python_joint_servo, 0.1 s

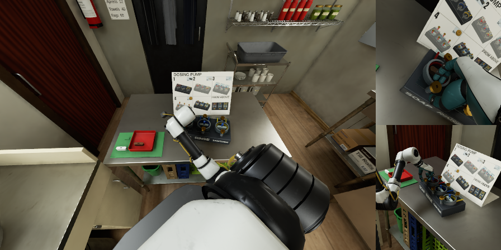R joints 6 11 114 -15 -93 44, 426 -346 105, 1 2 -100, 69 -73 -1, 32, tips 15 24 124, 23 70 126, 6 71 125, -10 40 65, -22 39 59. Torso joints 444. Base. Head -40 50. Camera 50 -53 683, 49 -41 -77, -64 -77 0
arm.servo_j([0.099, 0.187, 1.983, -0.267, -1.620, 0.766])
arm.gripper.move(0.032)
arm.move_thumb(0.015, 0.024, 0.124)
arm.move_index(0.023, 0.070, 0.126)
arm.move_middle(0.006, 0.071, 0.125)
arm.move_ring(-0.010, 0.040, 0.065)
arm.move_little(-0.022, 0.039, 0.059)
torso.move(0.444)
base.move(0.000, 0.000, 0.000)
head.move(-0.698, 0.872)

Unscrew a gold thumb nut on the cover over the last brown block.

arm.servo_j([0.235, 0.058, 1.792, -0.578, -1.795, 1.120])
arm.move_ring(-0.010, 0.041, 0.066)
arm.move_little(-0.021, 0.039, 0.060)
